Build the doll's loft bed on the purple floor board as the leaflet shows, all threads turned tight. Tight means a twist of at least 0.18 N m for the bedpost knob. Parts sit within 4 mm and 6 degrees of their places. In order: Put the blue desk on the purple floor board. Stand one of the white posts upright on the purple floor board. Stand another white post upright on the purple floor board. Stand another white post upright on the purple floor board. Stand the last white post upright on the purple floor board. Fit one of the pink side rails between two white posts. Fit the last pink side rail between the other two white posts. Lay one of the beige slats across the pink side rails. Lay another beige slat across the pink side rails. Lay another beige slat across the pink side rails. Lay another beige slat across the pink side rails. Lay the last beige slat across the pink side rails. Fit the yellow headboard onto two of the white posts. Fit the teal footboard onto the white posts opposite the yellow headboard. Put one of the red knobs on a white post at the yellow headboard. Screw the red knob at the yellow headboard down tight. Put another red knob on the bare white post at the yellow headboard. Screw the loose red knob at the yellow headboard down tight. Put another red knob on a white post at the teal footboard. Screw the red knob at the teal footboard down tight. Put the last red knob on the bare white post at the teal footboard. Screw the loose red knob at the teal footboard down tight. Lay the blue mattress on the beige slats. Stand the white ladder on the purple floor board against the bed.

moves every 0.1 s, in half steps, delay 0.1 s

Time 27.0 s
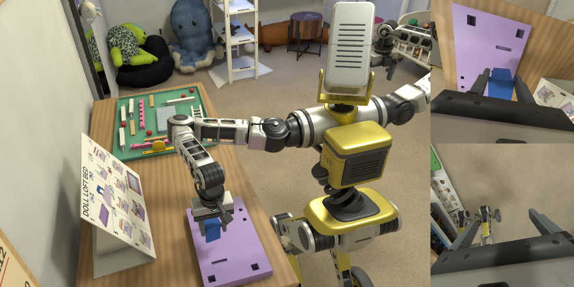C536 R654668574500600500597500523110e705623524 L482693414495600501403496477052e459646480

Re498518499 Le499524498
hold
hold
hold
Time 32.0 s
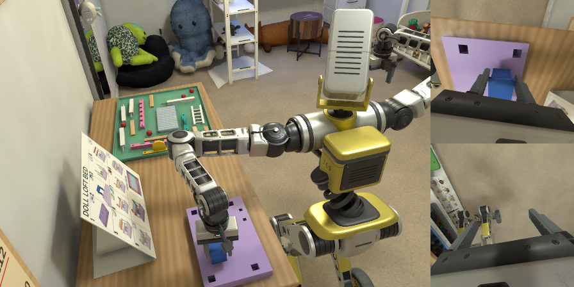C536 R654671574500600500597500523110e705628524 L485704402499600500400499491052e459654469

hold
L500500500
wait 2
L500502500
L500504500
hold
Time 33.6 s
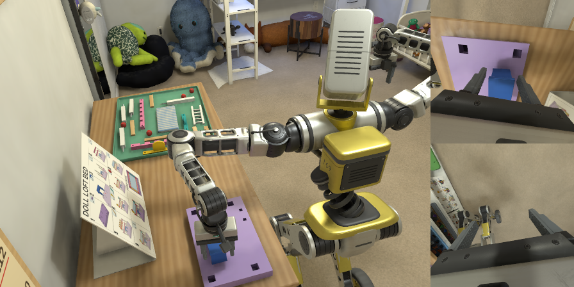C536 R654671574500600500597500523110e705628524 L484704402500600500400500491066e459654469

L500458500
L500468500
L502486499
hold
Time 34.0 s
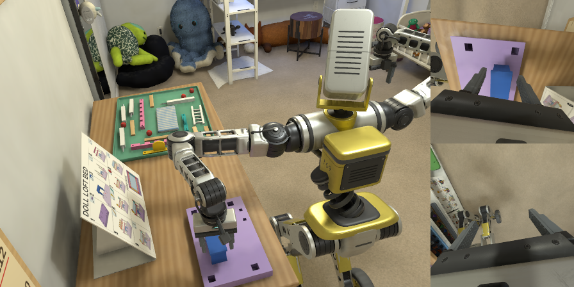C536 R654671574500600500597500523110e705628524 L484696402500600500400500491066e459655469

L500500500
hold
L492500507500500500469
L477500521
L457500538500498500500
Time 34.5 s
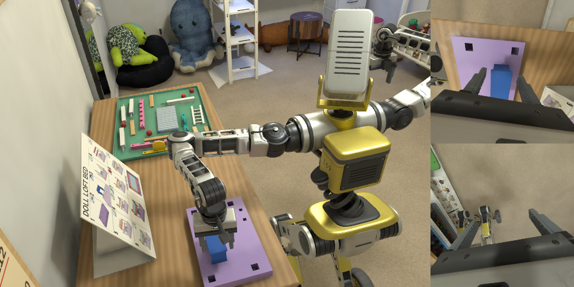C536 R654671574500600500597500523110e705628524 L484696402500600500400500491057e459655469

L440498551500496500500
L427500563500496500500
L415504573500496500500
L409510579500496500500
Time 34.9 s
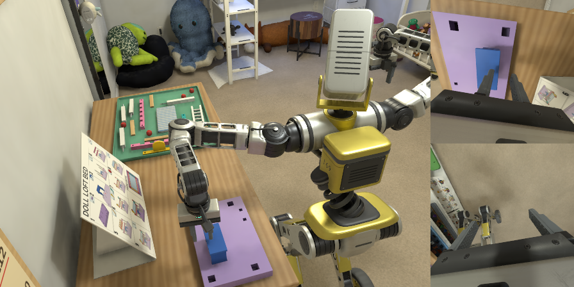C536 R654671574500600500597500523110e705628524 L471696413500600500401500489035e460651484

L409520579500496500500
L415528573500496500500e519504565
L424528566500496500500
L439522554501496502500
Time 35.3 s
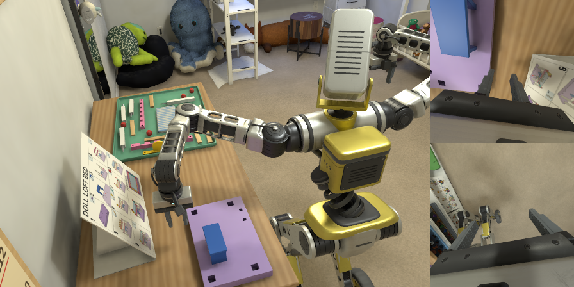C536 R654671574500600500597500523110e705627524 L452700430500600499401500486035e464649501

L454516541
L470510526
L487504512500498500500
hold
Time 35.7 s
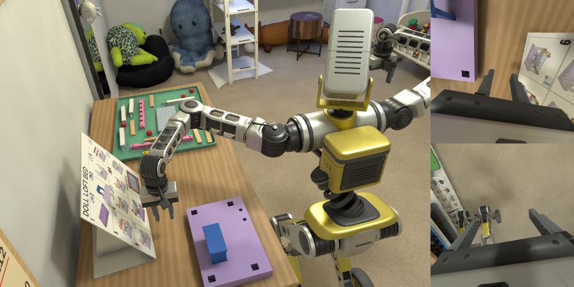C536 R654671574500600500597500523110e705627524 L441704439500600499401500484035e466650507

hold
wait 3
L499500498
hold
hold
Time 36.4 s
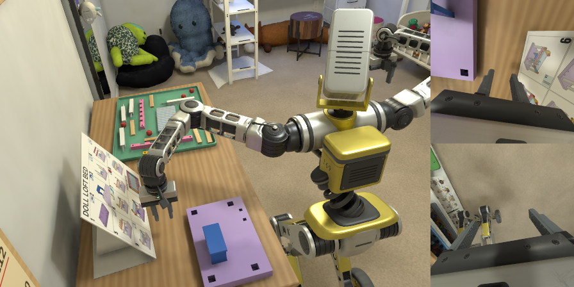C536 R654671574500600500597500523110e705628524 L441704440500600499401500483035e466650508

hold
B503500500
B510500500
L500500500 B520500500
B530500500
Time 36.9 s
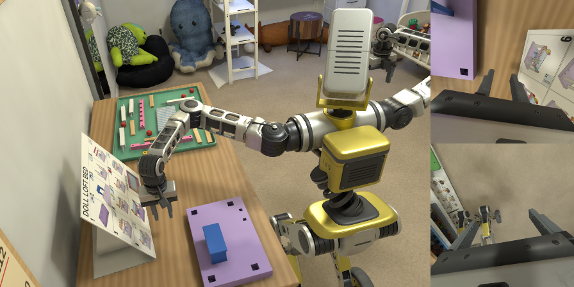C536 R654671575500600500597500523110e704627526 L440704440500600499401500483035e466650509

B540500500
B548500500
B554500500
B559500500
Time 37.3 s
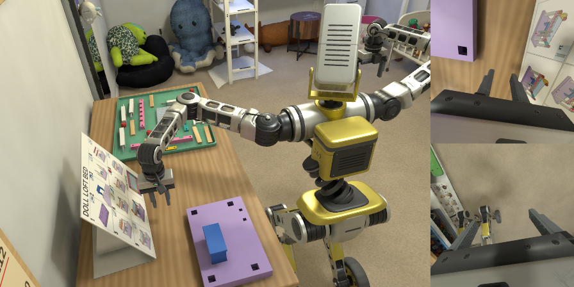C536 R650671592500600500597500523110e700628542 L436704457500600499401500483035e462650525

B564500500
B566500500
B567500500
B565500501
